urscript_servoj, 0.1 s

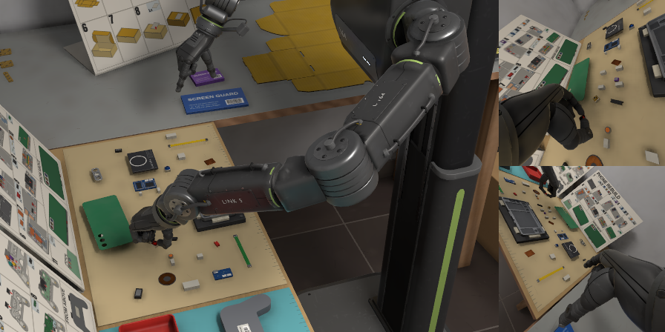R joints 70 87 -96 135 44 -43 45, 394 -269 133, 0 0 -100, 93 37 0, 61, tips 13 -11 103, 13 89 104, 5 37 62, -9 34 56, -18 32 50. L joints 72 38 -101 77 87 -29 -13, 587 137 36, 2 1 -100, -64 77 0, 2, tips 15 -27 90, 16 -48 91, 5 -37 58, -8 -34 52, -18 -33 47. Torso joints 816. Base. Camera 749 1248 1084, -24 -75 -61, -95 31 0
servoj([1.2208, 1.5114, -1.6701, 2.3626, 0.7655, -0.7536, 0.7792]) # right
rq_move(62) # right
set_thumb([0.013, -0.011, 0.103]) # right
set_index([0.013, 0.089, 0.104]) # right
set_middle([0.005, 0.037, 0.062]) # right
set_ring([-0.009, 0.034, 0.056]) # right
set_little([-0.018, 0.032, 0.050]) # right
servoj([1.2540, 0.6605, -1.7562, 1.3445, 1.5194, -0.5025, -0.2262]) # left
rq_move(248) # left
set_thumb([0.015, -0.027, 0.090]) # left
set_index([0.016, -0.048, 0.091]) # left
set_middle([0.005, -0.037, 0.058]) # left
set_ring([-0.008, -0.034, 0.052]) # left
set_little([-0.018, -0.033, 0.047]) # left
set_torso([0.816])
set_base([0.000, 0.000, 0.0000])

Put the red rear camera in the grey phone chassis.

servoj([1.2211, 1.5109, -1.6698, 2.3625, 0.7657, -0.7544, 0.7793]) # right
rq_move(63) # right
set_thumb([0.013, -0.010, 0.103]) # right
set_index([0.012, 0.089, 0.104]) # right
set_middle([0.006, 0.037, 0.063]) # right
set_little([-0.018, 0.032, 0.051]) # right
servoj([1.2076, 0.7187, -1.7367, 1.5903, 0.8817, -0.5580, 0.5410]) # left
rq_move(255) # left
set_thumb([0.015, -0.029, 0.089]) # left
set_index([0.016, -0.045, 0.090]) # left
set_middle([0.005, -0.036, 0.059]) # left
set_ring([-0.008, -0.035, 0.051]) # left
set_base([0.000, 0.000, 0.0002])
